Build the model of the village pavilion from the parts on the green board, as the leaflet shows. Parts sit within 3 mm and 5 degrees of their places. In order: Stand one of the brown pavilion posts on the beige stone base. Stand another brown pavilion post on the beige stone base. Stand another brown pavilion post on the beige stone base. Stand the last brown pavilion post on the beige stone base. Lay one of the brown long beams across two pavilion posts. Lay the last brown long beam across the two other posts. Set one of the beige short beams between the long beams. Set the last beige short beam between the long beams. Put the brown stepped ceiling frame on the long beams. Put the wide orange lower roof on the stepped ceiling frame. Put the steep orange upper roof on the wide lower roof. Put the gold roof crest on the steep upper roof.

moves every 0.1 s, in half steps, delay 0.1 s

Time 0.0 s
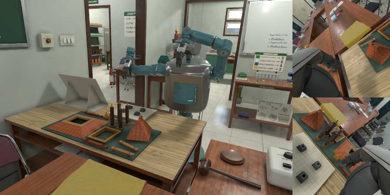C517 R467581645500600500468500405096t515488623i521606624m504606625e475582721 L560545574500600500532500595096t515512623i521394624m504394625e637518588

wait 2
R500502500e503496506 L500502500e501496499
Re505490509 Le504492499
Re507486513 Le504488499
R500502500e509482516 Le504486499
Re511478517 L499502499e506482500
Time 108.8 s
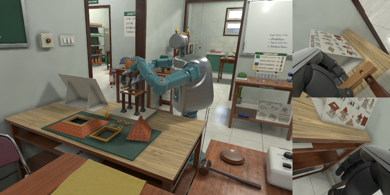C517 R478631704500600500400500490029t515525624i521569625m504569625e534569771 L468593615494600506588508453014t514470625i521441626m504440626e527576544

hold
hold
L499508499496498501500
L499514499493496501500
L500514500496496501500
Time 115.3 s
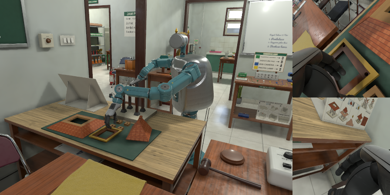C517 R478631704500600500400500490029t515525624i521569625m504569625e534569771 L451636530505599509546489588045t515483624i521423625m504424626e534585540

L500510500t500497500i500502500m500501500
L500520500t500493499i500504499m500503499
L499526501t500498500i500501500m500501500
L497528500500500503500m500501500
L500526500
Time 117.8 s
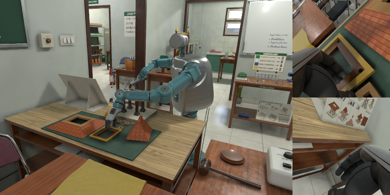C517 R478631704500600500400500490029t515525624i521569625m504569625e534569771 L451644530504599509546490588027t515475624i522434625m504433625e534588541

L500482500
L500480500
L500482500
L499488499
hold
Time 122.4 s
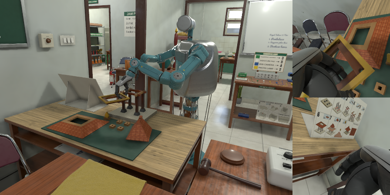C517 R478600704500600500400500490029t515525624i521569625m504569625e544556766 L467596555507600506586491550026t515474624i521433625m504433625e551566541

L535484552499536501500
R500500500 L538482558500538500500
L539482559500538500500
L539480559501540501500
L539482559501540501500
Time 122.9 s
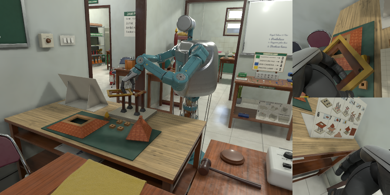C517 R478600704500600500400500490029t515525624i521569625m504569625e544556766 L476592570507600502598493519026t515474624i521433625m504433625e555567538

L538482558500538500500
L538482558500538500500
L536482559500540500500
L539482559500540500500
L539482559503540500500
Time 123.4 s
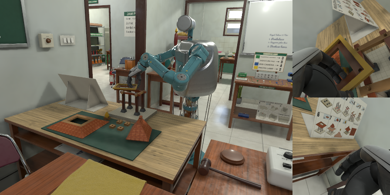C517 R478600704500600500400500490029t515525624i521569625m504569625e544556766 L486587585507600499598493483026t515474624i521433625m504433625e556567537

L538486558503538500500
L535500555500536500500
L531518548500532500500
L519536529500520500500
L507546510
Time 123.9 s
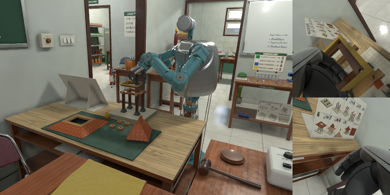C517 R478600704500600500400500490029t515525624i521569625m504569625e544556766 L495588600506600498588493452026t515474624i521433625m504433625e555568539

L501532501
L501512499
hold
hold
L500506500501498501500
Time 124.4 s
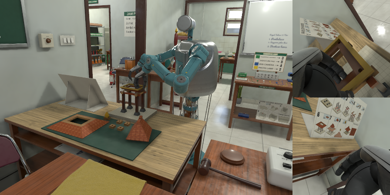C517 R478600704500600500400500490029t515525624i521569625m504569625e544556766 L495593600506600497587493451026t515474624i521433625m504433625e558571539

L497514500503498503500
L499514501
L500510500
L500508500
L500508500
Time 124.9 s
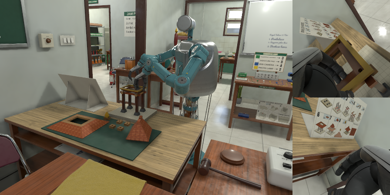C517 R478600704500600500400500490029t515525624i521569625m504569625e544556766 L495596600505600498588495452026t515474624i521433625m504433625e559572539

L500510500
L500512500
L500508500
hold
hold
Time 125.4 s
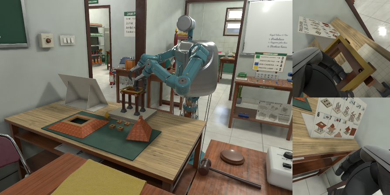C517 R478600704500600500400500490029t515525624i521569625m504569625e544556766 L495599600505600498588495452027t515475624i521433625m504433626e560573539

Lt501483496i500511497m501507498
Lt500494499i500504499m500503499
Lt500501500i500499500m500499500
Lt500501500i500499500
Lt500502500i500498500m500498500
Lt500502500i500498500m500498500
Lt500505500i500494500m500494500
Lt500506500i500494500m500494500
Lt500504500
hold
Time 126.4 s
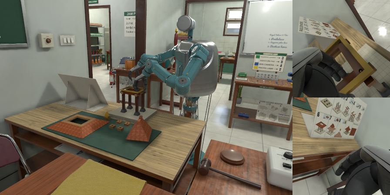C517 R478600704500600500400500490029t515525624i521569625m504569625e544556766 L495599600505600499588495452041t515481624i521426625m504425626e560573539

R500496500t500498500i500503500m501503500 L500498500t501501500i500498500m500498500
R500476500t500494500i500507500m501507500 L500482500
R500452500t500494500i500506500 L500464497500498500500
R500424500m500504500 L499460490499494501500t500501500
R500404500 L501466480500488503500
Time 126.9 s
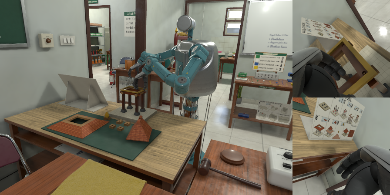C517 R478593704500600500400500490040t515520624i521575625m505575625e543555766 L495594600505600499588495453044t515483624i521423625m504423626e559572539

R501394499 L501476469501480504500
R501396499e472460493 L500484459501476504500
R500414500e476464492 L500488450500472506500
R500438500e482474492 L502490446501468507500
R500468500 L502488446501466507500
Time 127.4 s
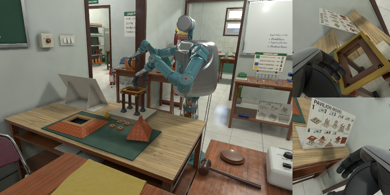C517 R478567704500600500400500490041t515519624i521575625m504575626e538546765 L495588589500600499596500472045t515483624i521423625m504423626e563569534

R499490499 L500488445501466507500
L500488445500466508500
L502490446501468507500
L501492458500474506500
L501494469501480504500
